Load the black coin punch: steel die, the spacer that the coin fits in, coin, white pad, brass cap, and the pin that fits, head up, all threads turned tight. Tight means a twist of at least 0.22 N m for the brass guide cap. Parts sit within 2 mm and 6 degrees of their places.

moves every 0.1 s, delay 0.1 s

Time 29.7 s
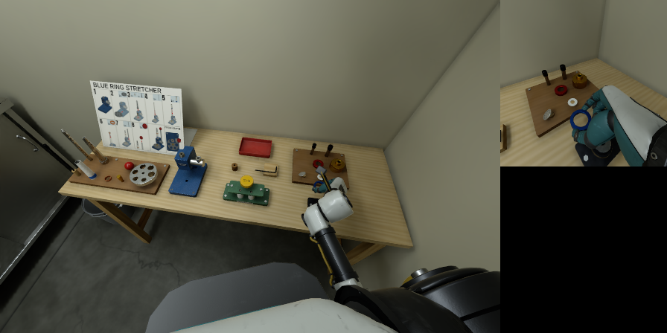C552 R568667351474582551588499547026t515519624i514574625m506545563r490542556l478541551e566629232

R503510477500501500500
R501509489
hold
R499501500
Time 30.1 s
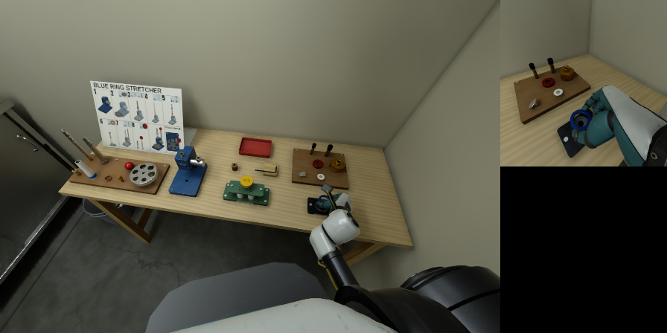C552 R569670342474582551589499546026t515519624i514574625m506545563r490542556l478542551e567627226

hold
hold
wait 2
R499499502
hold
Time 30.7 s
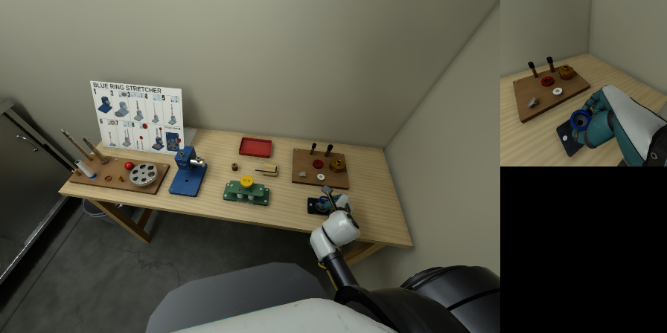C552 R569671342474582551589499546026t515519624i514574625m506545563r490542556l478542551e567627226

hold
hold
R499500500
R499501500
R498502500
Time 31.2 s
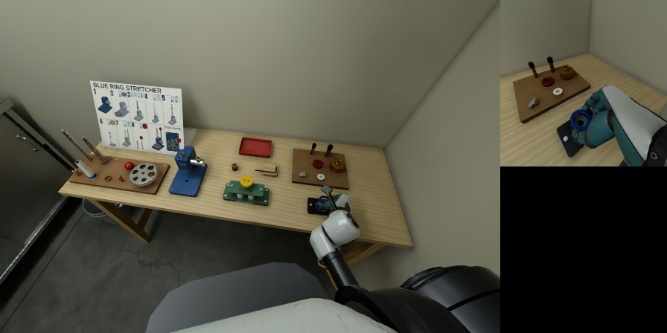C552 R569671342474582551589499546026t515519624i514574625m506545563r490542556l478542551e567627226

R498503501
R499504501
R499504500
R499504500
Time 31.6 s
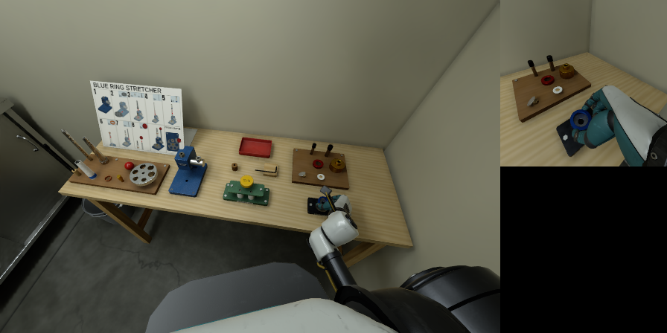C552 R569673342474582551589499546026t515519624i514574625m506545563r490542556l478542551e567627226

R499505500
R499503501
hold
hold
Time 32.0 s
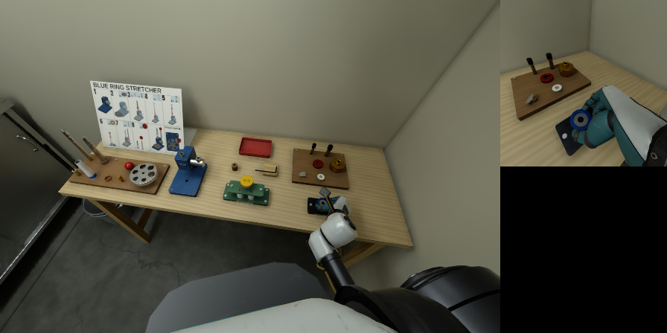C552 R569675342474582551589499546026t515519624i514574625m506545563r490542556l478542551e566628226

Rt500517497i503483497r500501500
Rt500506499i501494499r500501500
Rt500499500i499501500r500499500
Rt500497500i499503500r500499500
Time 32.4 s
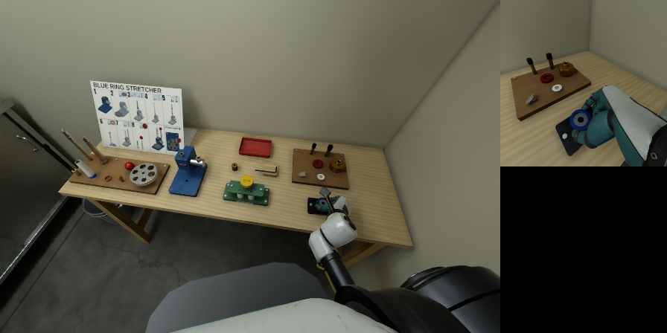C552 R569675342474582551589499546027t515517624i515575625m506545563r490542556l478542551e566628226

Rt500495500i500505500
Rt500484500i501517500m500499505r500500503l500499501
Rt500487500i500514500m500498507r500499504l501498505
Rm500499507r500499507l500499504
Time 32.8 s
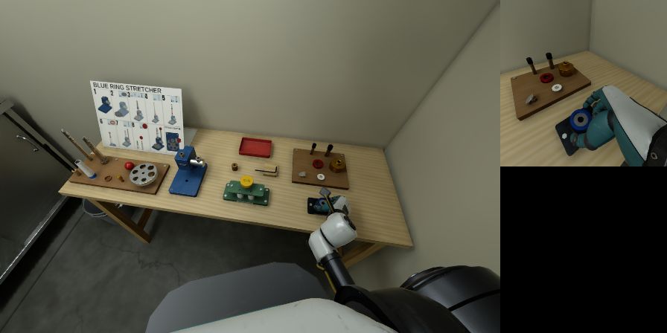C552 R569675342474582551589499546047t515504625i515590626m506543567r490541559l478540553e566628226

Rt500498500i500501500m500500506
Rr500500504l500500502
Rm500501503
Rr500500502
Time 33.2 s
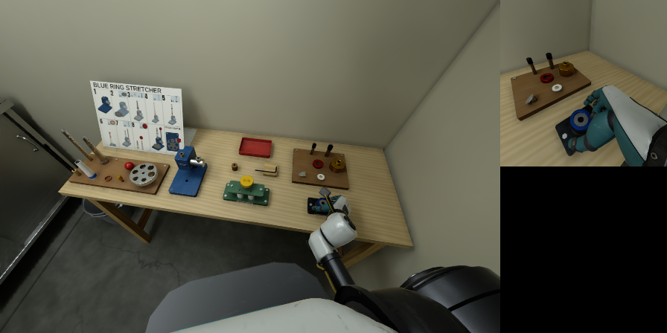C552 R569675342474582551589499546050t515502625i515591626m506544574r490541565l478540557e566628226

R499497500m500500501l500500502
R500490498
R501482496
R501481496l501500501
R501484497
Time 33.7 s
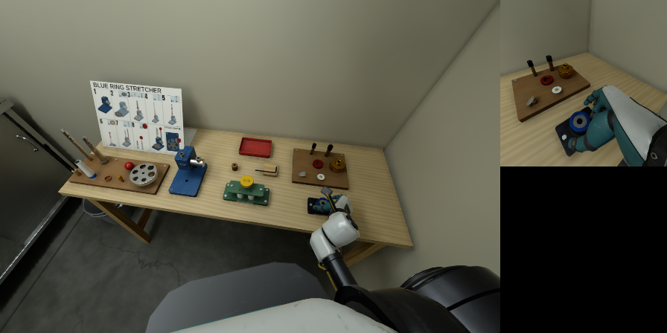C552 R570670341474582551589499546050t515502625i515591626m506543574r490541566l478540559e569626225

R500490498
Rl500499501
hold
R499499501
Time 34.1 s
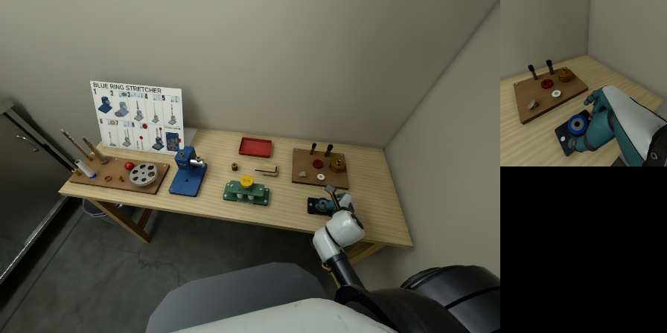C552 R570667340474582551589499546050t515502625i515591626m506543574r490541566l478539560e570626224

hold
Rt500499500i500502500
Rt500494500i500507500
Rt500489500i500512499
Rt500488499i500511498
Rt500492498i501507498
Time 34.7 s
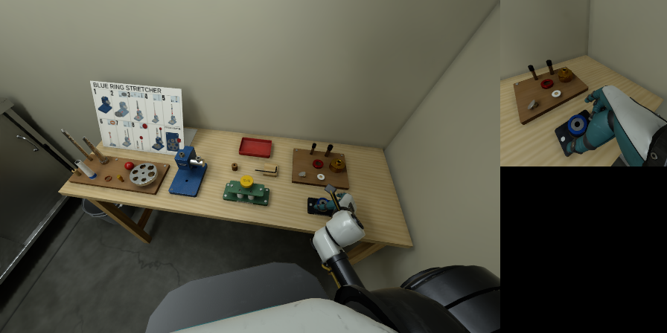C552 R570667340474582551589499546067t515491624i515603624m506543574r490541566l478539560e570626224

hold
Rt500499500
hold
hold
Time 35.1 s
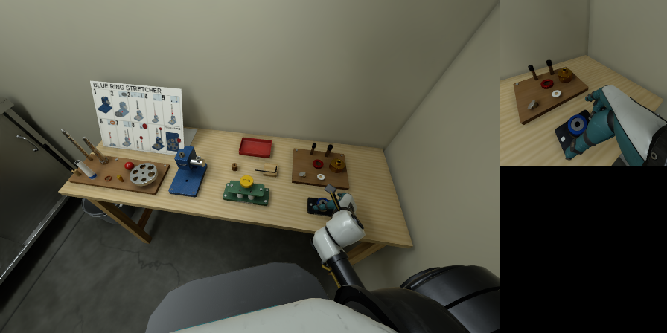C552 R570667340474582551589499546070t515488623i516603625m506543574r490541566l478539560e570626224

hold
R497491505497500498500t500507502i499494501
R494485511495499496500t500513502i499488501
R491486519492497493500t500513501i500490500
R489492524488496491500t500510500i500494498
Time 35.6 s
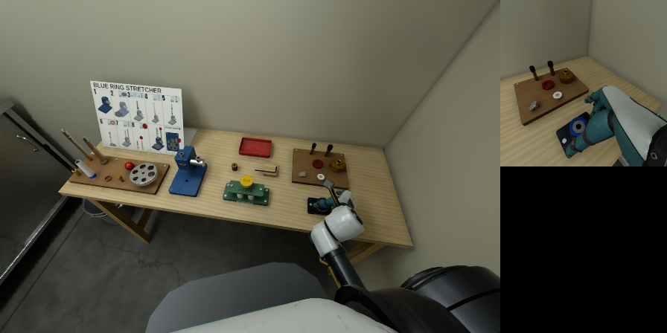C552 R569663343477585547588498547057t515496625i515592627m506543574r490541566l478539560e566629231

R488496526486496490500i500493489
R488498524486496489500t500502497i501489482
R490499521486496489500t500506492i501490485
R490500520486495489500t501511484i501497493
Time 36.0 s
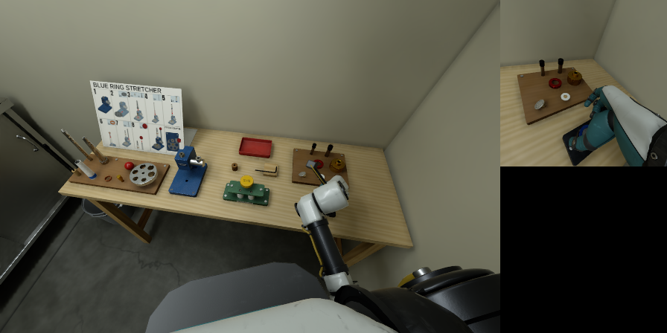C552 R565663352488595528584495553041t515505624i516579611m506543574r490541566l478539560e553633248

R490501520487495489500t501509484i501497498
R490501519487496490500t500507492i500501500
R491501519486496490500t499501502i500495499m500500499r500500499l501500499
R491502518486496489500t500502499i500498500m499500500r500499500l501500500
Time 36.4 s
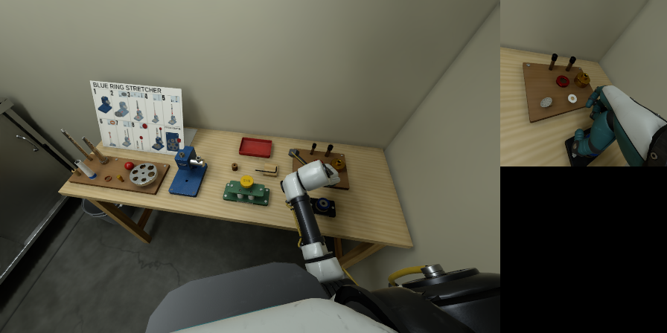C552 R562664360502600507580494560028t516517608i516577608m506543574r490541566l478539560e543632264

R491503518487495489500t500501498i500497499m500500499
R491504518487495489500t501507496i501495498m500500497r500500498l500501498
R491504518487496489500t500500498i500501500m500500501r500501500l500501500
R490505518487496490500t501500499i500502501r500500501
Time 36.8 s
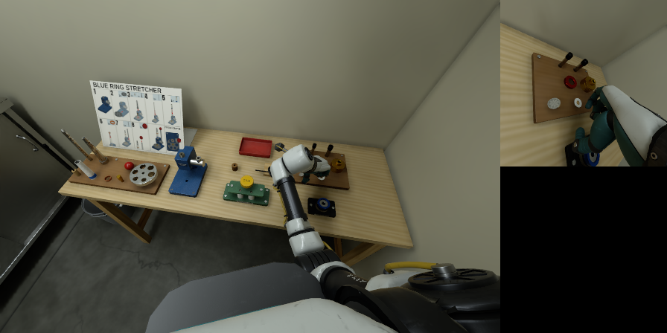C552 R559666367519597487574494567022t516521607i517571606m506544572r490540565l479539559e535627278

R490506519487496490500t500498500m500500502l500500501
R491507520487496490500
R491509519488496491500
R492511517490496492500
